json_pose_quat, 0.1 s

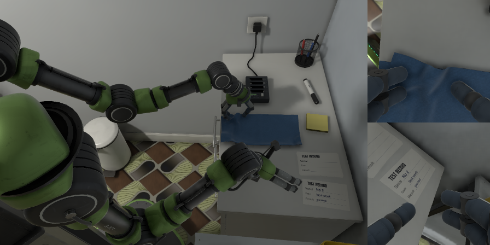R 543 -397 688, 52 -63 -58, -27 -77 58, 27, tips 0 -23 145, 12 21 146, -12 21 147. L 659 -64 586, -1 1 -100, 77 -63 -2, 45, tips 0 32 145, 12 -31 147, -12 -31 147. Camera 147 -516 1480, 30 51 -81, 77 -62 -11
{"right": {"position": [0.543, -0.397, 0.688], "rotation": [0.341, 0.887, -0.035, 0.309], "gripper": 0.027, "thumb": [0.000, -0.023, 0.145], "index": [0.012, 0.021, 0.146], "middle": [-0.012, 0.021, 0.147]}, "left": {"position": [0.659, -0.064, 0.586], "rotation": [0.007, -0.903, -0.429, 0.003], "gripper": 0.045, "thumb": [0.000, 0.032, 0.145], "index": [0.012, -0.031, 0.147], "middle": [-0.012, -0.031, 0.147]}}

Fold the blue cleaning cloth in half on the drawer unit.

{"right": {"position": [0.542, -0.397, 0.688]}, "left": {"position": [0.660, -0.062, 0.580]}}
